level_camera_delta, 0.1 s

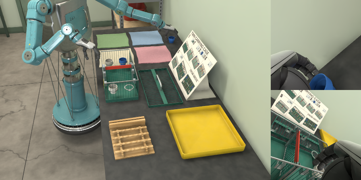R -268 847 1450, 13 99 -5, 94 -14 -32, 57, tips 15 10 124, 21 83 126, 4 82 125. L 295 1016 2060, 20 98 5, -95 21 -23, 57, tips 15 -10 125, 21 -81 125, 4 -81 125. Base. Camera 1855, 0 60 80, 100 1 0

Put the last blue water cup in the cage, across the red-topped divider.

R500500500500500500501t500500500i500500500m500500500 L500500500500500500492t500496500i500505500m500505500
